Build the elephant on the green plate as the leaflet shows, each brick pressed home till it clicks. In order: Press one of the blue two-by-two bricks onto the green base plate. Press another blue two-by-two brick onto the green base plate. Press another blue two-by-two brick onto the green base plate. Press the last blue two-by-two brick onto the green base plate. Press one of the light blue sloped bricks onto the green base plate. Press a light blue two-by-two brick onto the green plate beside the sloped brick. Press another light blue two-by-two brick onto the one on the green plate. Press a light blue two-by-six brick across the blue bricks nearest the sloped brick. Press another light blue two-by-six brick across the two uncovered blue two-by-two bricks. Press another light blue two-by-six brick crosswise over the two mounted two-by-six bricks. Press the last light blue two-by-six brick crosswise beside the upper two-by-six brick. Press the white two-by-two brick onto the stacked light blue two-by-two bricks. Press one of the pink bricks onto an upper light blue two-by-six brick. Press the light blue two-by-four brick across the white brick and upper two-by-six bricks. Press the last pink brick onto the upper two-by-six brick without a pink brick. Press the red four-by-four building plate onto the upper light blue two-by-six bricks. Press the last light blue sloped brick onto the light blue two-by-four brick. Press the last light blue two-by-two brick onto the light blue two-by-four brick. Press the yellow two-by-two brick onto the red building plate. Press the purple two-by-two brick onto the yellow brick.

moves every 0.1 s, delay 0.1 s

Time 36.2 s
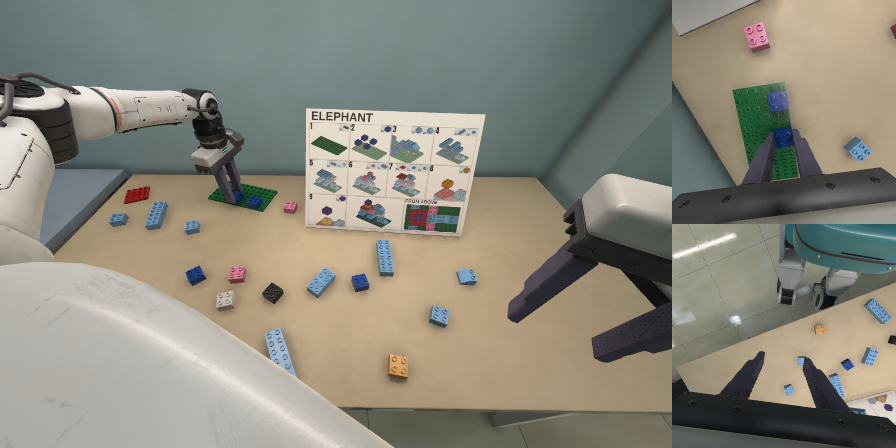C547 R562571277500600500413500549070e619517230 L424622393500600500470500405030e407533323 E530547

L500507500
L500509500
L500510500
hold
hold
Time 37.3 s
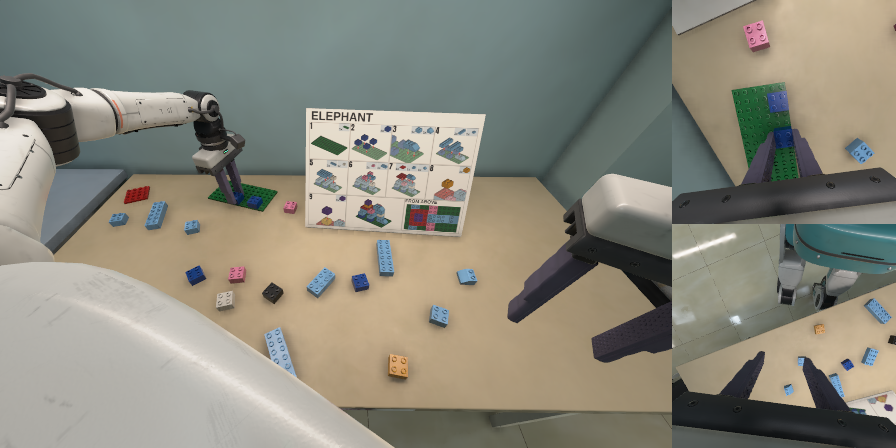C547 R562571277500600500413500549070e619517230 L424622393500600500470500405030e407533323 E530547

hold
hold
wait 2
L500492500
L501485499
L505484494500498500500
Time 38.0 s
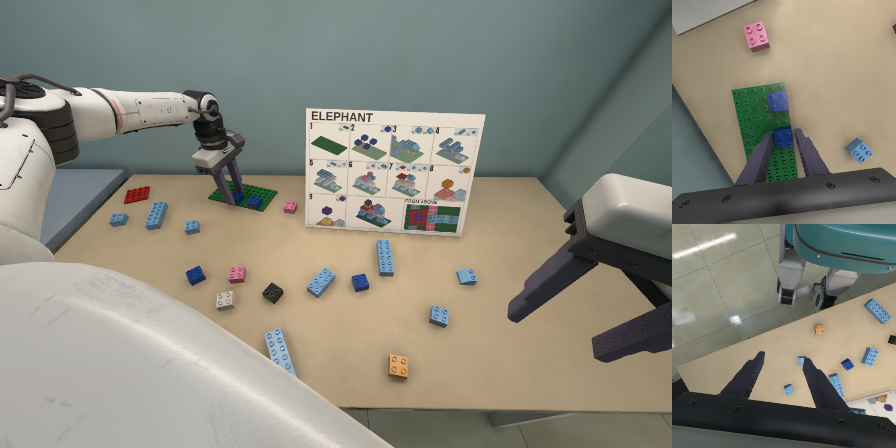C547 R562571277500600500413500549070e619517230 L424620393500600500470500405041e406532323 E530547

L511486488500495500500
L520487480500493499500
L528487472499491499500
L534487467499489498500e488494491
L538488465499489498500e490492491
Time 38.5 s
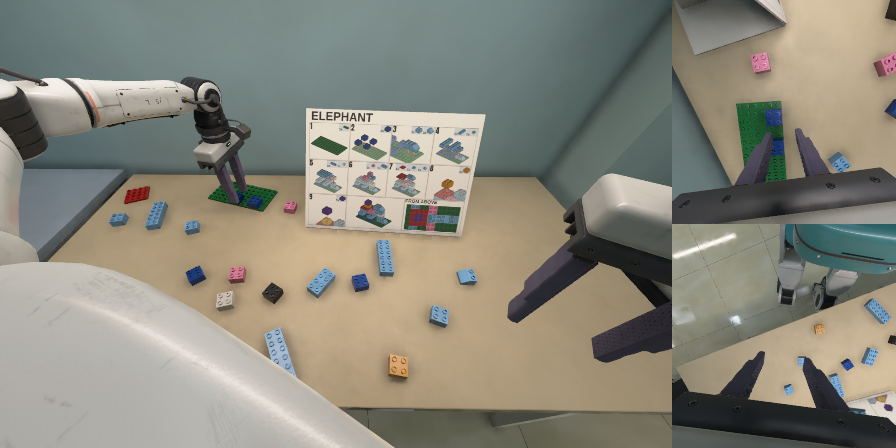C547 R562571277500600500413500549070e619517230 L435613383501600500482500402041e399529317 E530547

L539490464499489497500
L540492464499489496500
L541494465499490496500
L541496466499490496513
L542498467499491496500
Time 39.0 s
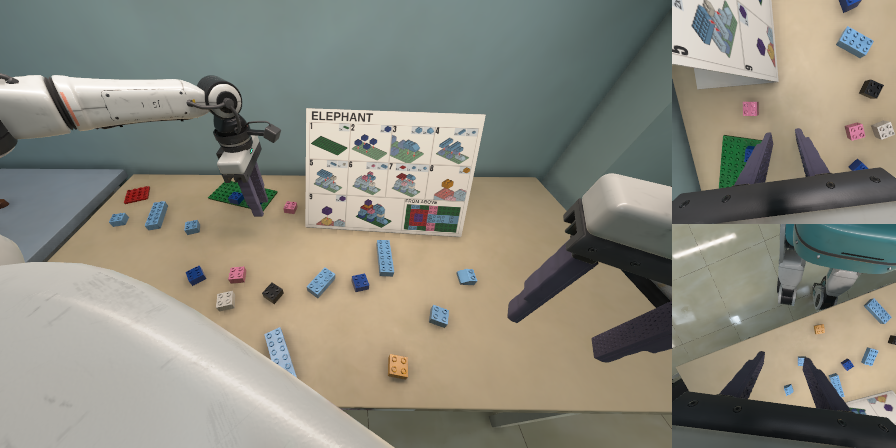C547 R562571277500600500413500549070e619517230 L457608364506600501502501400041e396528315 E530547

L543501467499492496500
L544503468500492496500e513493509
L545505470500492496500e518491512
L545505471500493496500e522492514
L544506470500494497500e525493515
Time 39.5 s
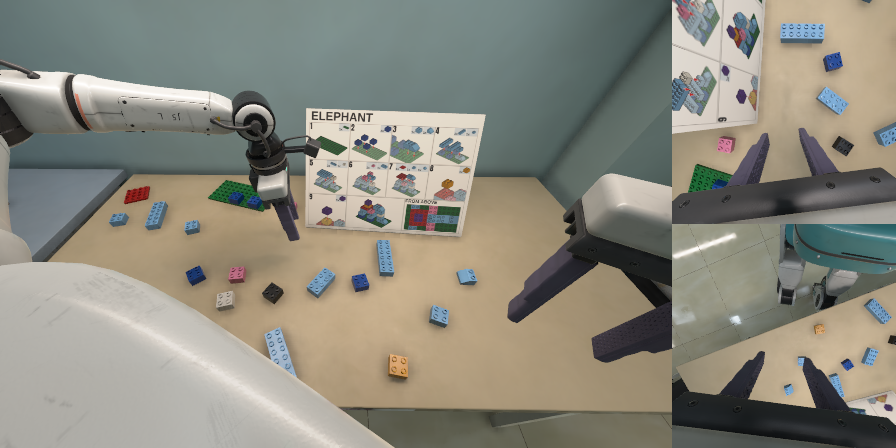C547 R562571277500600500413500549070e619517230 L481609347513599503517500402054e405524321 E530547

L544505469500495497500e532493516
L544502469500496497500e535492515
L542500470500497498500
L539499471
L533498474
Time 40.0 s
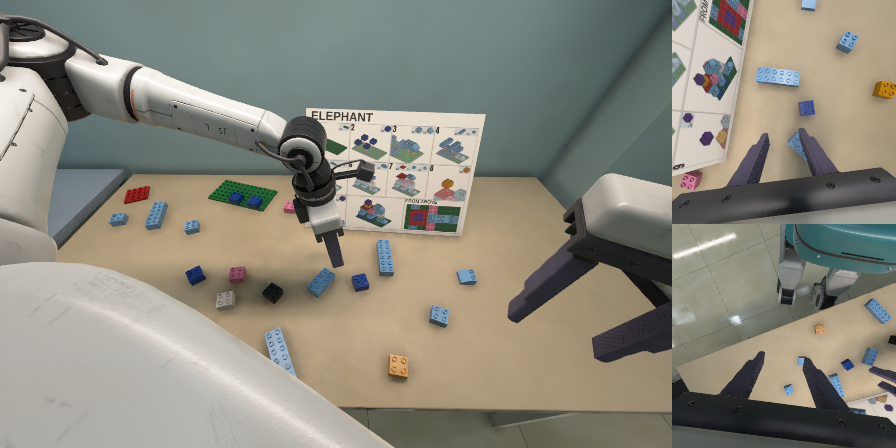C547 R562571277500600500413500549070e619517230 L502610332516599504525500403054e420520328 E530547

L526499479500500499500
L516503487
L508507494
hold
L500502500
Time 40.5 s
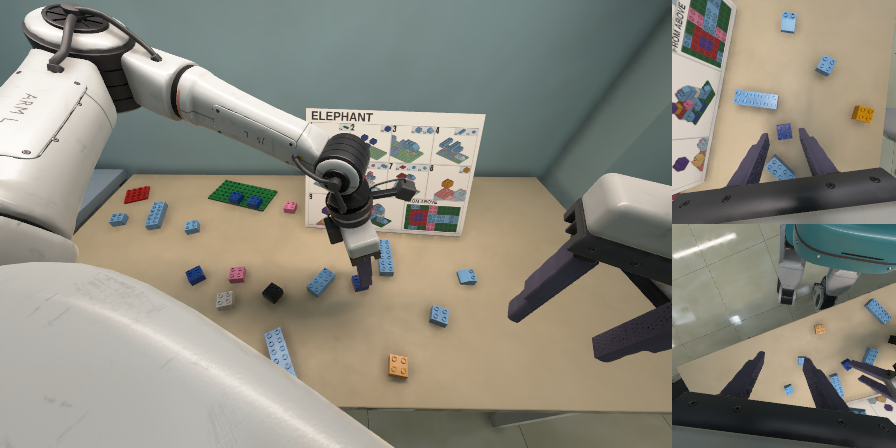C547 R562570277500600500413500549070e619517230 L514611322516599504525500403054e433520331 E530547

hold
hold
hold
L500511501500500500491e503502501
L501521501e506507503
L501524501e507509503
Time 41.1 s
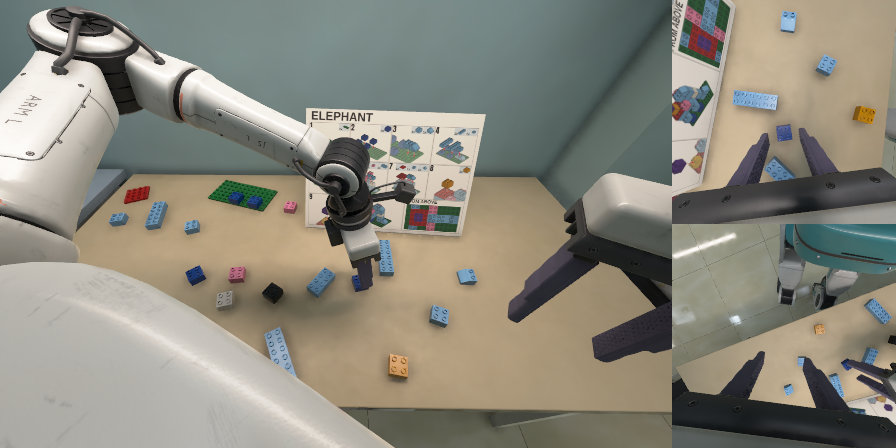C547 R562571277500600500413500549070e619516230 L514615323517599504525500403054e435521332 E530547

L500520501
L500514501
L500507500
L500503500
L500501500500501500460
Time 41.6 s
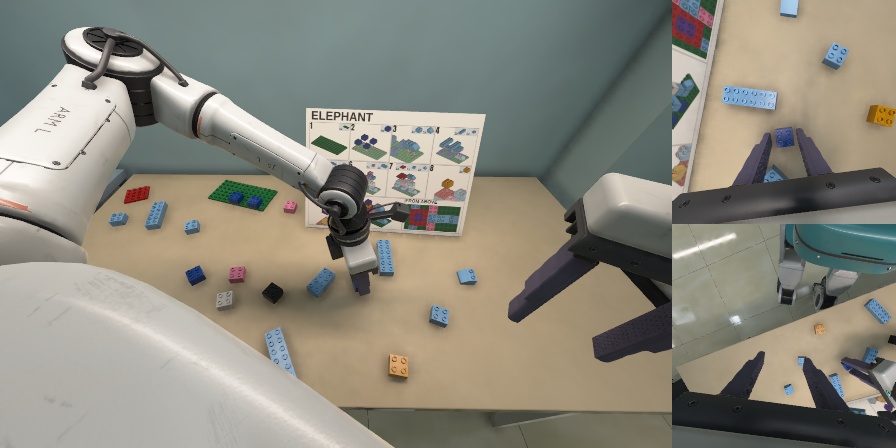C547 R562570277500600500413500549070e619517230 L515623323517599504525500403045e437524333 E530547

L500501500500501500460
L500500500500500500490
L500500500500500500490
L500500500500500500490
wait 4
L500493500
